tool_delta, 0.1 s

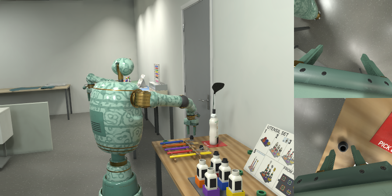R 330 650 2079, 1 100 1, 77 0 -64, 46. L -530 406 2458, 0 100 0, -65 0 76, 110. Base. Camera 1502, -1 16 99, 100 5 0

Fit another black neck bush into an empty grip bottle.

R500500515500500500500 L500500500 B500500500
